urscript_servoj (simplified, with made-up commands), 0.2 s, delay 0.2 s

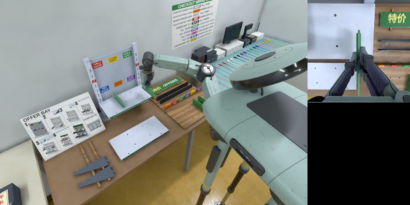R joints 25 110 -82 82 -80 92 48, 798 192 239, 21 4 -98, 21 -98 0, 3. Torso joints 616. Base. Camera -163 526 983, 69 -28 -66, -41 -91 -5
servoj([0.4327, 1.9259, -1.4284, 1.4362, -1.3949, 1.6071, 0.8343])
rq_move(249)
set_torso([0.616])
set_base([0.000, 0.000, 0.0000])

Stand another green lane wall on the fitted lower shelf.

servoj([0.0865, 1.8941, -1.5411, 0.9858, -1.4679, 1.5949, 0.7049])
rq_move(255)
